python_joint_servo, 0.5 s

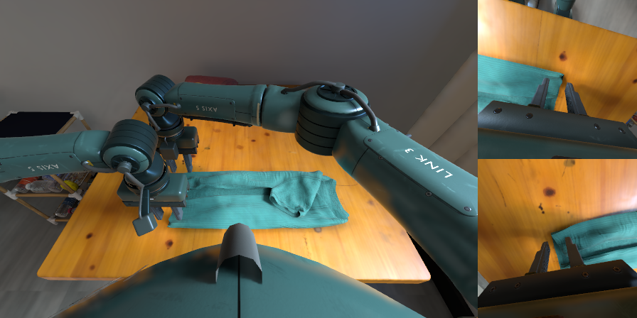R joints 86 -15 -93 58 -92 86 73, 445 153 802, -1 0 -100, 0 -100 0, 32. L joints 74 49 -84 134 -102 93 -96, 311 154 802, 1 1 -100, 1 100 1, 32. Torso joints 282. Base. Head 0 48. Camera 108 0 1209, 67 0 -74, 0 -100 0
right.servo_j([1.492, -0.262, -1.631, 1.020, -1.608, 1.496, 1.283])
right.gripper.move(0.032)
left.servo_j([1.300, 0.851, -1.474, 2.338, -1.780, 1.624, -1.676])
left.gripper.move(0.032)
torso.move(0.282)
base.move(0.000, 0.000, 0.000)
head.move(0.000, 0.837)

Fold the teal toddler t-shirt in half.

right.servo_j([1.476, -0.260, -1.643, 1.021, -1.618, 1.479, 1.280])
left.servo_j([1.281, 0.852, -1.488, 2.333, -1.810, 1.610, -1.676])
